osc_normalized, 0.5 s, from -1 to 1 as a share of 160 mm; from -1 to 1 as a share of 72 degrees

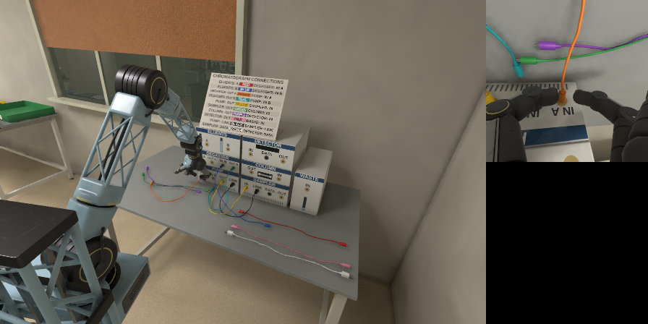R 795 -76 75, 38 5 -92, 20 97 14, 19, tips 0 -24 158, 30 124 157, 0 19 160, -30 124 157. Base. Camera -340 -492 774, 88 13 -45, 16 -99 4

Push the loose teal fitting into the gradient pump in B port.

[0.117, -0.036, -0.148, 0.003, -0.007, -0.007, 0.76, 0.000, 0.017, 0.006, 0.000, 0.003, 0.003, 0.000, 0.016, 0.008, 0.000, 0.006, -0.008, 0.000, 0.000, 0.000]
